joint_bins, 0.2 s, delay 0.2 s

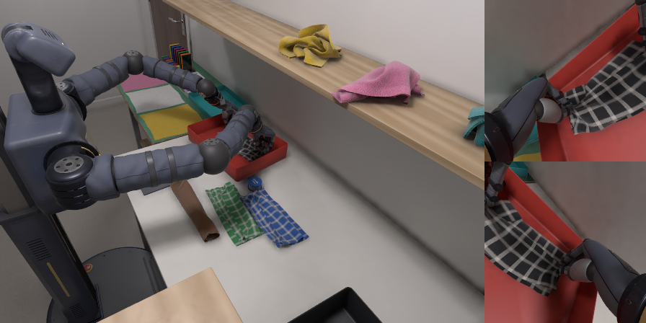R joints 90 12 -99 60 75 -52 37, 705 -12 841, -4 0 -100, 94 33 -4, 0, tips 16 47 124, 23 56 127, 6 45 124, -12 47 122, -28 49 109. L joints 96 36 -107 84 64 -59 66, 670 195 843, -3 0 -100, -99 -12 3, 0, tips 15 -39 125, 22 -50 126, 8 -50 127, -12 -47 121, -27 -49 109. Torso joints 587. Base. Camera 154 -889 1588, 37 69 -62, 89 -47 1

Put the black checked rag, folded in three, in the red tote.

125 123 130 117 130 130 121 1 128 128 128 128 128 128 128 128 128 128 128 128 128 128 128 126 126 128 122 129 131 125 0 128 128 128 128 128 128 128 128 128 128 128 128 128 128 128 128 128 128 128
